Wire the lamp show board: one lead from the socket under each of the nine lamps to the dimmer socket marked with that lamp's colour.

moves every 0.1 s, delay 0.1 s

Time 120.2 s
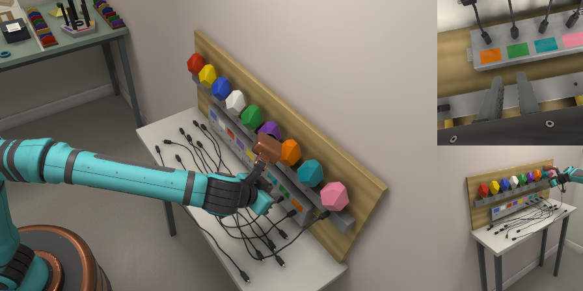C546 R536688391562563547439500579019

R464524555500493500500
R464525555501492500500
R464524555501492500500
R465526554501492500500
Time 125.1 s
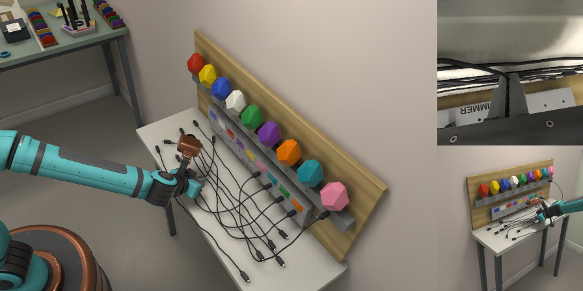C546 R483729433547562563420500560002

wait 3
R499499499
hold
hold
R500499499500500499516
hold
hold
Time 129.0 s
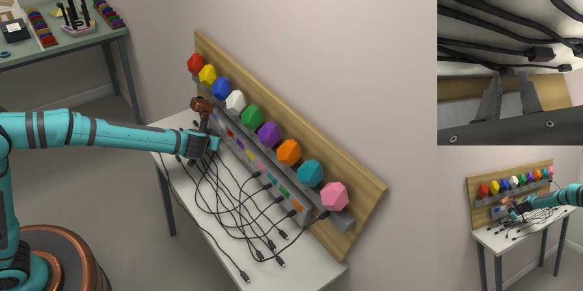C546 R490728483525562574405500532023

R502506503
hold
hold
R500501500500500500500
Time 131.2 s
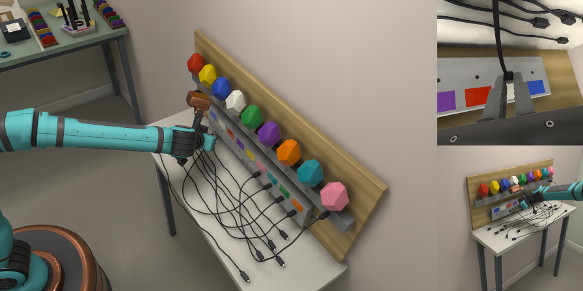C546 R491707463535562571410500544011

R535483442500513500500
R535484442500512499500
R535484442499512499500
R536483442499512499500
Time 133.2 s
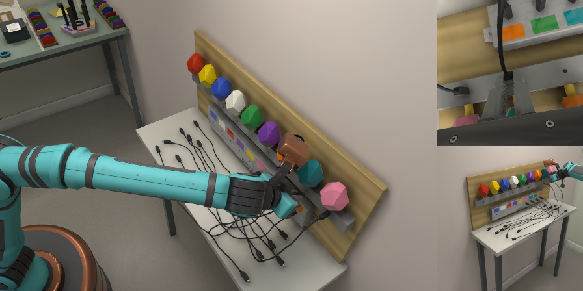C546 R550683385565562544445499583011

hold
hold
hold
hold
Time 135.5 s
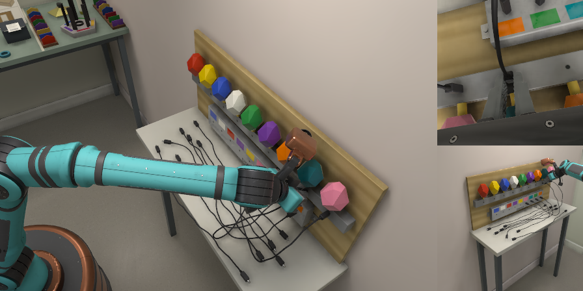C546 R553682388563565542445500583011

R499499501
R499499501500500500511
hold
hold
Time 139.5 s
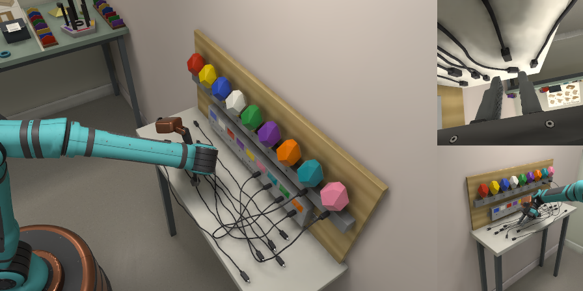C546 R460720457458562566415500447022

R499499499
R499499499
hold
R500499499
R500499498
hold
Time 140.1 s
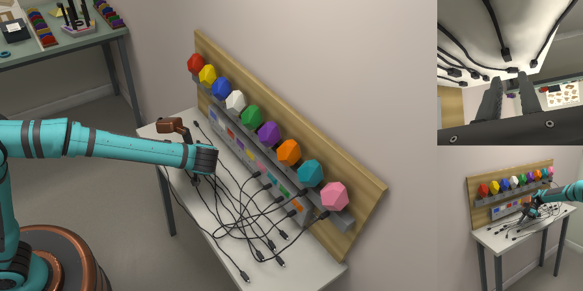C546 R460720456458562566416500446022

hold
R499499499
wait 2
R498505502
R497511504500501500500
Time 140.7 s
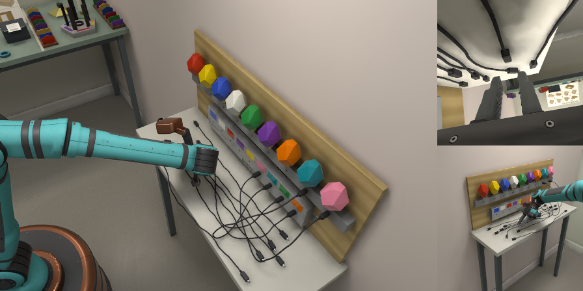C546 R461721456458562566416500446022

R495519506
R495523506500502500500
R496520505
R498514503
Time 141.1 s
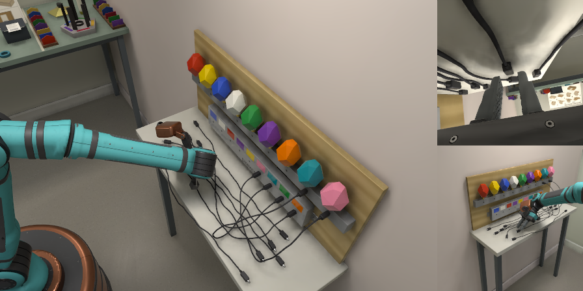C546 R459727458459562567415500448022

hold
hold
R499499499
R499499499500500500478
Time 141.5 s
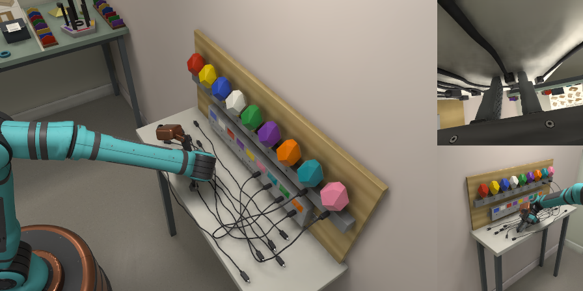C546 R459730459459562567415500448022

hold
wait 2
R499498500
R499494499
R500488499
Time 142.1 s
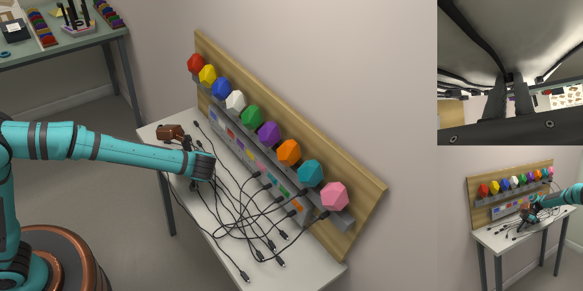C546 R459730458459562567415500448011

R501475498500503500500
R502465497500507500500
R505457496501513500500
R510456495501517499500
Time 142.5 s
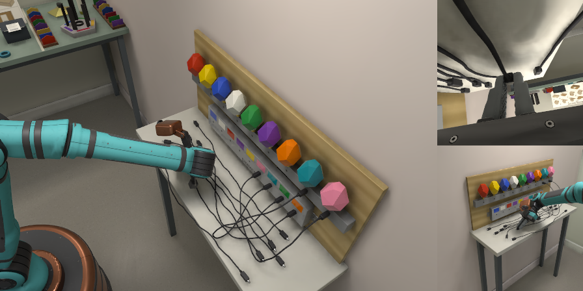C546 R460724458461562568413499451011

R517461493501520499500
R524467490500522499500
R530475485500523500500
R535479479500523500500
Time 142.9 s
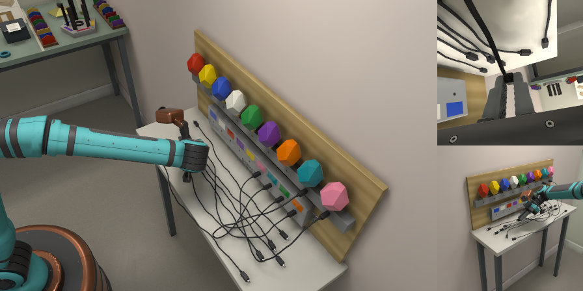C546 R465710456477562575404500471011

R539482473500523499500
R542484469500523499500
R544484464500524499500
R545485462500523499500
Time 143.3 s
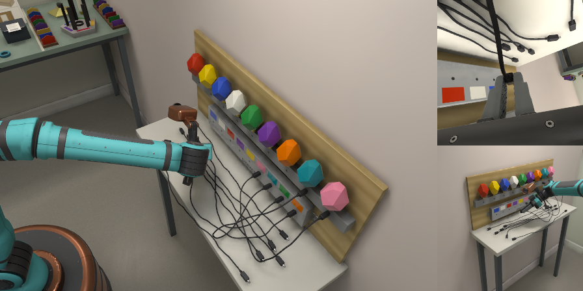C546 R478704448498562579400499498011

R546485459500523499500
R546485459500523499500
R547484458500523499500
R547484458500524499500
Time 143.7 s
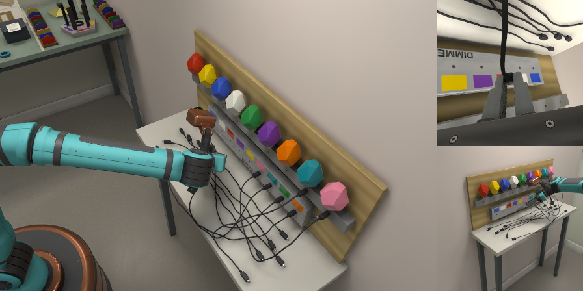C546 R493699436517562577402499522011

R547483459499524499500
R546483459499523499500
R545482461499523499500
R544482462500523499500
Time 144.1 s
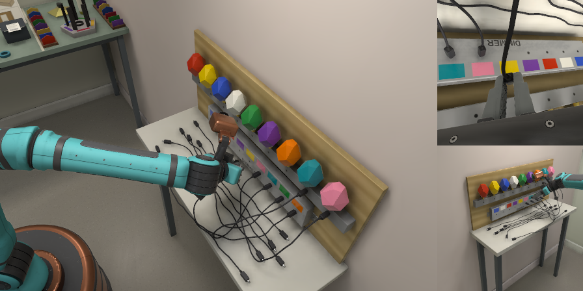C546 R511693420540562568414500551011

R543481464500523499500
R542480467500523499500
R539482473499521499500
R535484480499517499500
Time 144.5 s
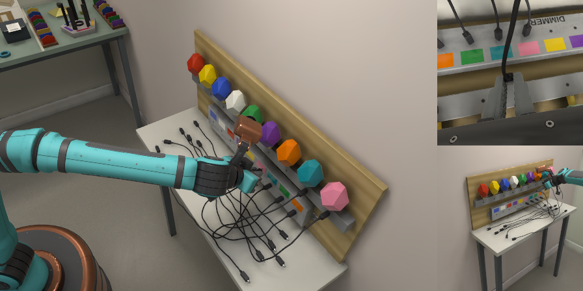C546 R527687408557562555431499573011

R527489489499512499500
R518493496500507500500
R509496500
hold
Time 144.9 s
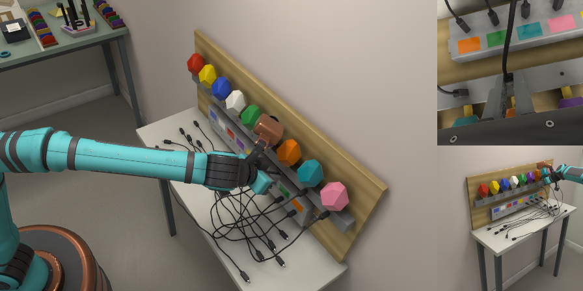C546 R538683403565562544444500583011

hold
hold
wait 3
R498498502
hold
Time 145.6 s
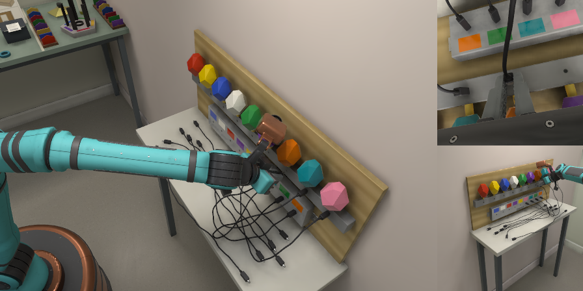C546 R539683403565562544445500583011

hold
hold
hold
R502499502498500501500
R504500504497500503500
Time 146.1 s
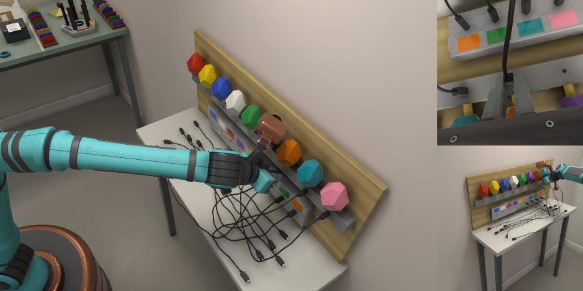C546 R538683403565562544445500583011

R506500505
R506499505
R506497505
R507498506
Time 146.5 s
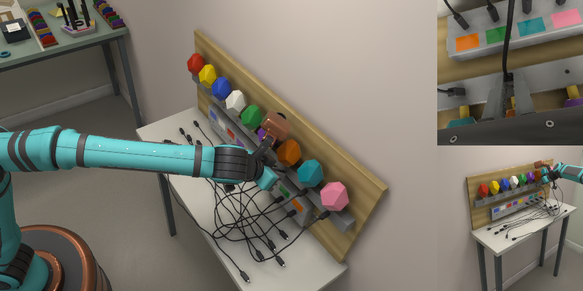C546 R541683405564565542445500583011

R510500507501500499500
R512501508
R511501508
R508501506501501498500
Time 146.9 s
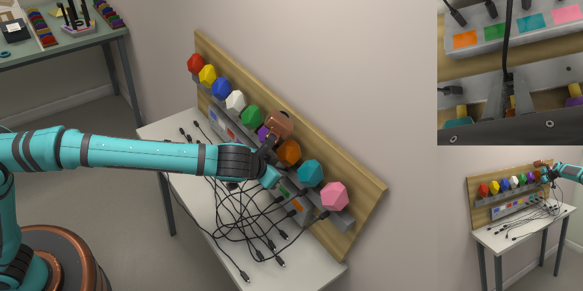C546 R542683406563565542444500583011

hold
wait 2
R503500503
R500500501500500499500
R499499501
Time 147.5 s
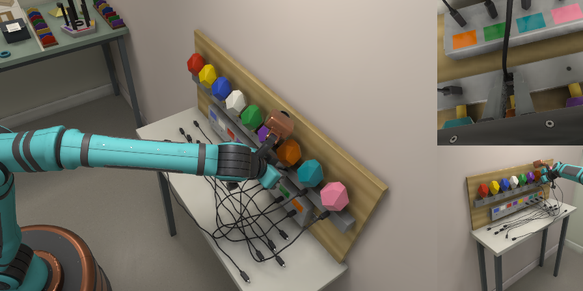C546 R542683406563565542445500583011

R499499501500500500511
hold
hold
R498498500500500499500
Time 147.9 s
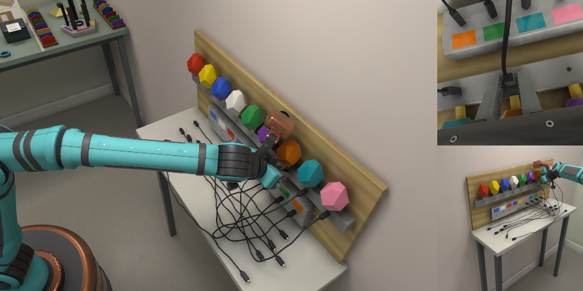C546 R543683406563565542445500583022

R498497499
R495495498
R490492495
R479488492500498500500
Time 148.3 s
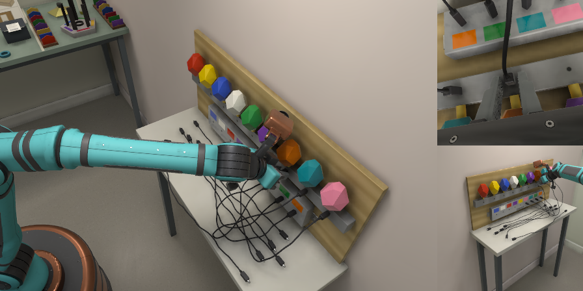C546 R542683406564565542445500583022

R469486492500495501500
R459489498499489501500
R454496507499484501500
R454504518499479501500
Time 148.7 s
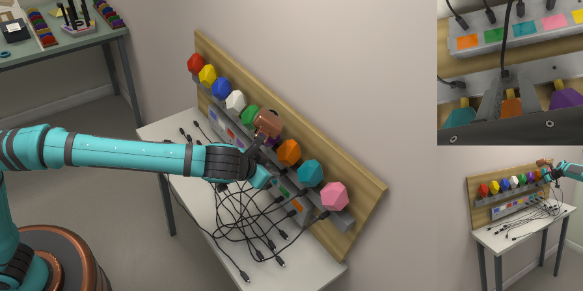C546 R535680403562565544442500582022

R457510526500477501500
R462515535501476500500
R466519541501476500500
R469522547501476500500
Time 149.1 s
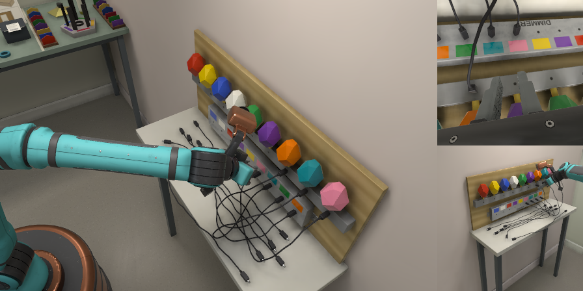C546 R518682410548565559422500563022

R470523551502475500500
R469523553502475500500
R467523553502475500500
R465522553501475500500
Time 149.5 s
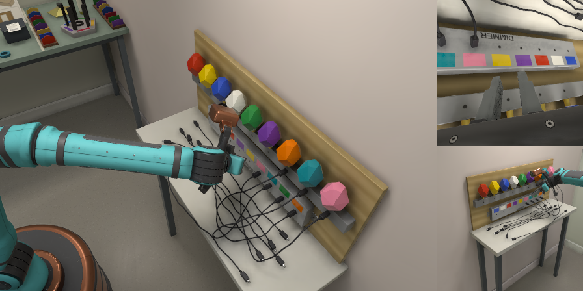C546 R509689425532564570409500541022

R465522553501475500500
R465523552501476500500
R466524551501476501500
R467525550501475501500
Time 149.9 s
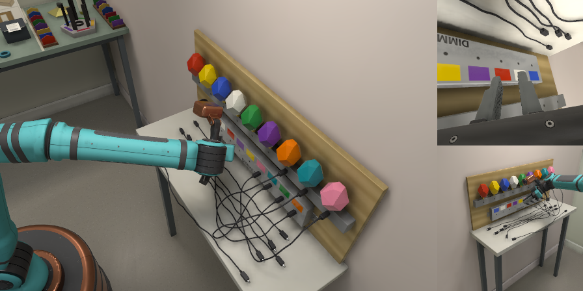C546 R497697443511563577401501513022

R470526549501475501500
R473528547501475501500
R475529545501476501500
R480530540501476501500
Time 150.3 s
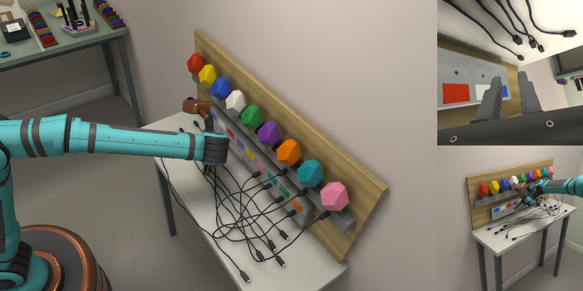C546 R485707462485563577402500480022

R484528534501478501500
R491523524501482500500
R495516515500488500500
R498508506500493500500
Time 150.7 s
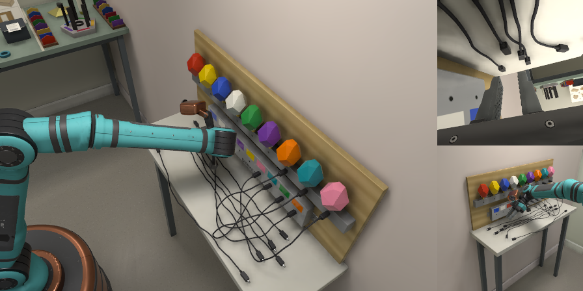C546 R479717474465562570410500455022

hold
hold
hold
hold
hold
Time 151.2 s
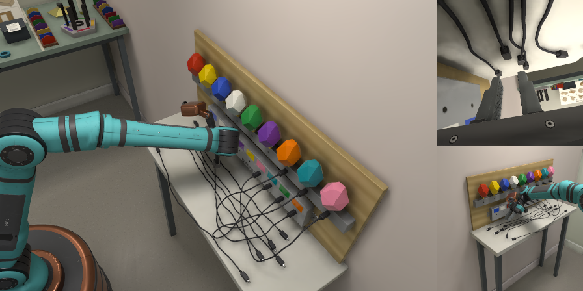C546 R478720476461562568413500450022

R500498499
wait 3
R498505501500499500500
R497512502500498500500
R496522505500497500500
R496526505500497500500
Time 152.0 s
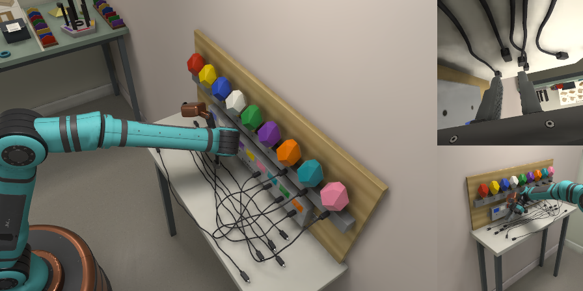C546 R478721476460562568414500449022

R496522504
R497514502
R498506500
hold
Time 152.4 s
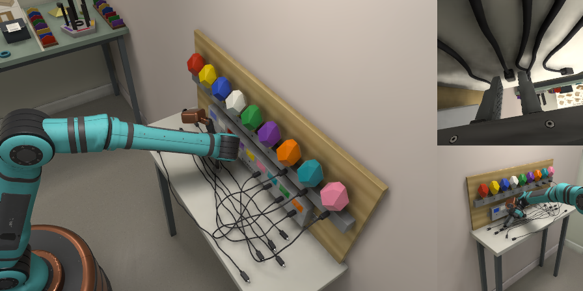C546 R477729478458562567415500447022

R499501500500500500478
R499501500
hold
hold
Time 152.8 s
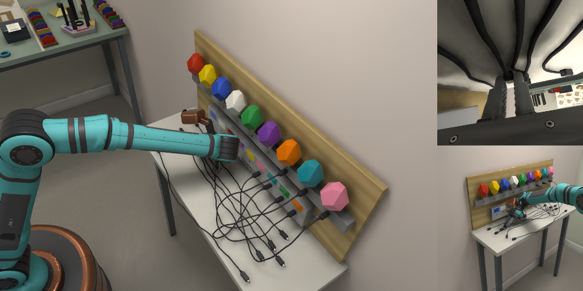C546 R477730477458562567415500447011

R500500500
R500496499
R501490498
R502480497499502499500
R501470495498504498500
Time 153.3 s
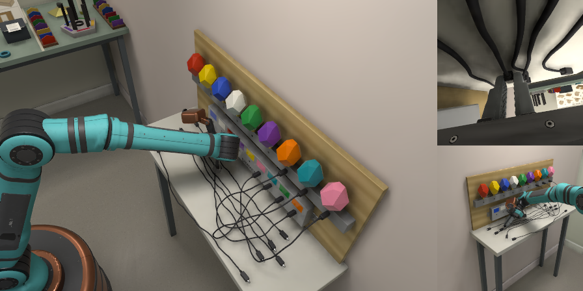C546 R478728477458562567415500447011

R501464495497509498500
R501462496496514497500
R503459495496518498500
R505454492498521499500
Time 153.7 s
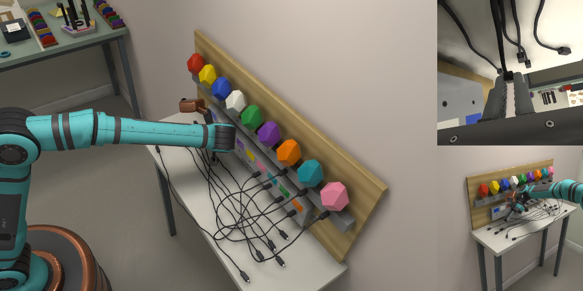C546 R478717476467565568410500457011

R509452488501523500500
R512453485503524500500
R515457482503524500500
R516463480503524499500
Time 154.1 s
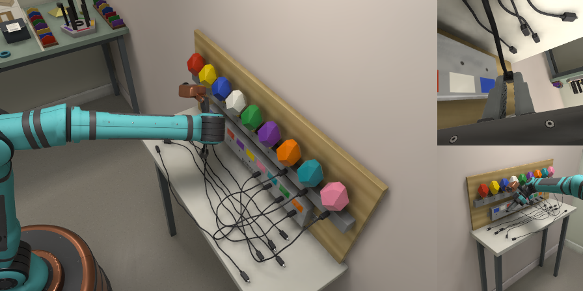C546 R482701472487565575401499483011

R517471479503524499500
R517477478503524499500
R518483477502524499500
R518487477501524499500
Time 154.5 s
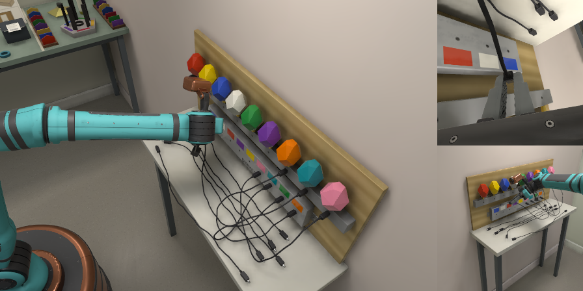C546 R488691465509562578401500512011

R519491476501524499500
R520492475500524499500
R521494473500524499500
R521494473500524499500
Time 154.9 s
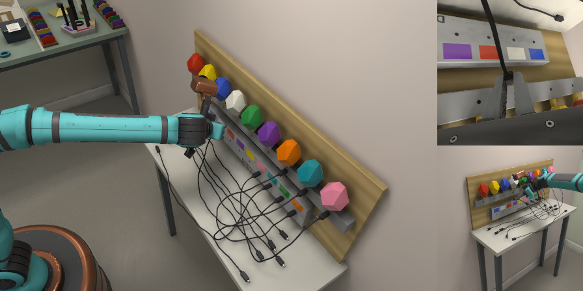C546 R495688457531562572408500540011

R522494472500524499500
R523494471500524500500
R524492470499524500500
R525491469499523499500
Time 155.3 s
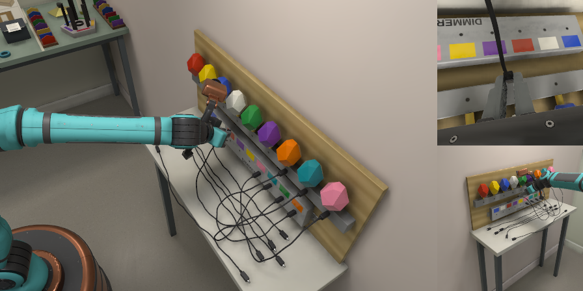C546 R504686447550562561423499564011

R525490473499521499500
R525491478500518499500
R521493487500513499500
R515495494500508499500
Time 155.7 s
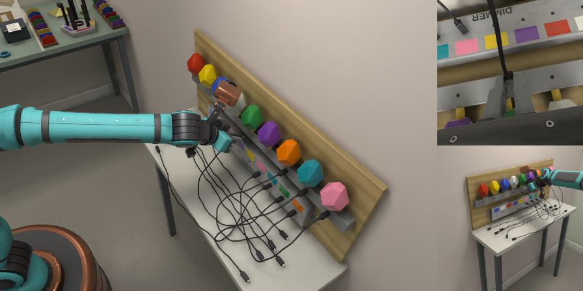C546 R513684438563562547441500581011

R507497498
hold
hold
hold
R502498502498500502500
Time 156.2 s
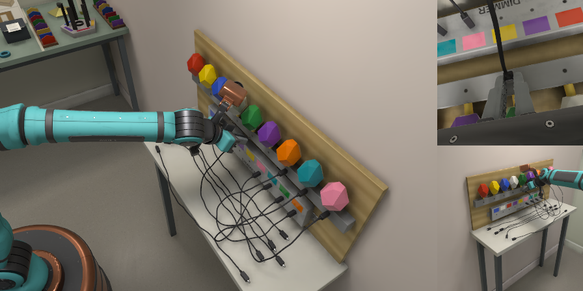C546 R516683437566561544445500583011

R504497503497500504500
R505497504
R505498504
R506498505
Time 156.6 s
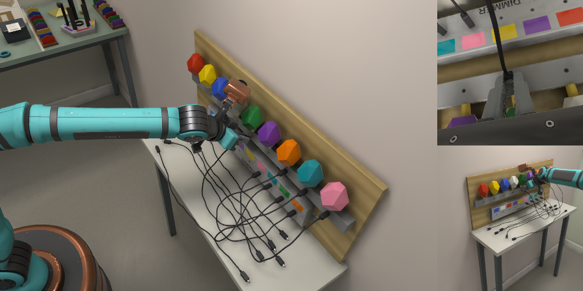C546 R517683439564565542445500583011

R507498505
R510500507501500499500
R512501508501500498500
R512501507
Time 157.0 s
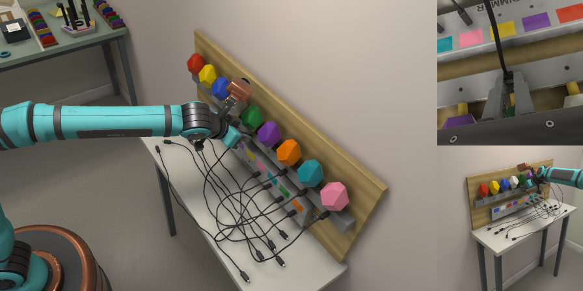C546 R519682440563565542445500583011

hold
hold
R504500502
R500500500501500499500
hold
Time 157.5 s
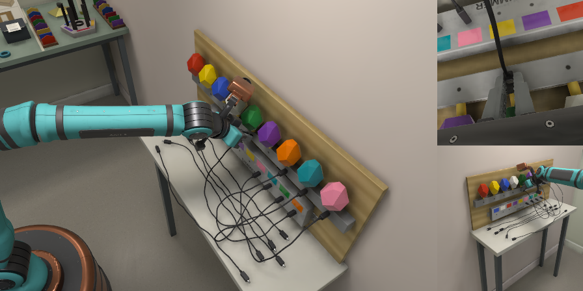C546 R519682440563565542445500583011

R500500500500500499511
R500499500
hold
hold
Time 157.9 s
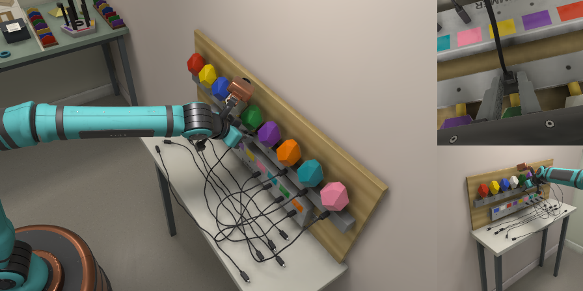C546 R520683440563565542444500583022

R497497499
R494497497
R489495494
R481490490500497500500
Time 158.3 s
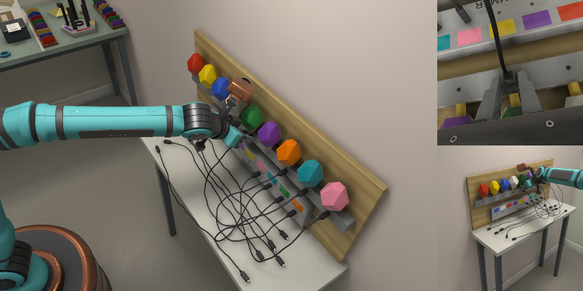C546 R519682440564564542444500583022

R474488490500493500500
R468489496500487501500
R464493506500482501503
R461502518499478501500
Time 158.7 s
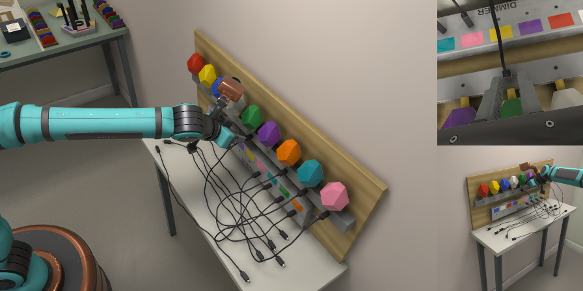C546 R512679437561564547439500579022

R459511529499476501500
R458518539499475501500
R459522545500475501500
R461523548501475501500
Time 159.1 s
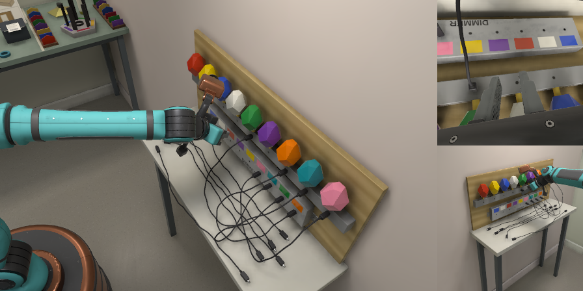C546 R498682445545566560420501560025

R464522550501476500500
R467521548502476500500
R469519547502475500503
R472517543502475500500
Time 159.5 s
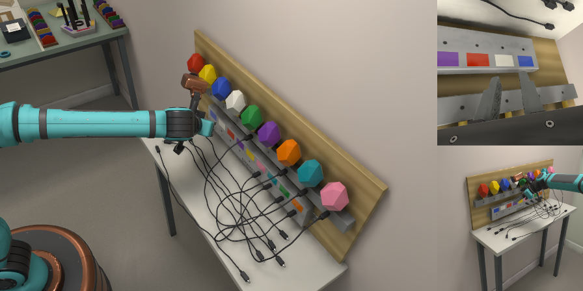C546 R485690462527565571406501534025

R474516540502475500500
R474514535502476501500
R475514531502476501500
R475513524501475501500
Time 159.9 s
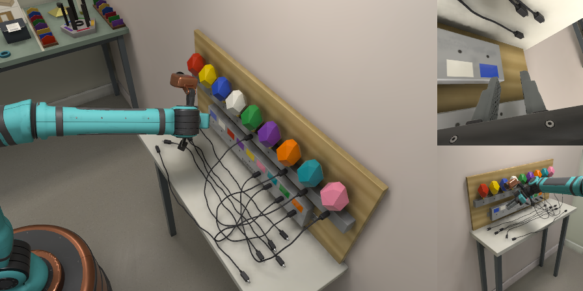C546 R476696476505564577400501506028

R475513519501475501500
R474513513501475501500
R473513508500476501500
R472513502500476500500
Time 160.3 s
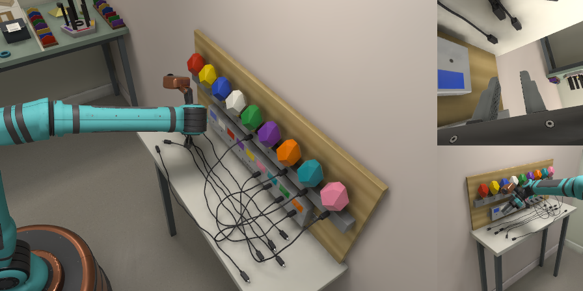C546 R467701483482563576403500477028

R472514498500475500500
R471517493500475501500
R472521490500476502500
R473527488502478502500
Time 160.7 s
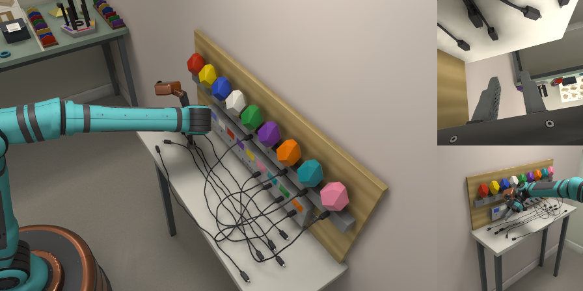C546 R458706483461562568414501450028

R476532488504481504500
R482531490504485504500
R489525492504491504500
R494513495502495503500
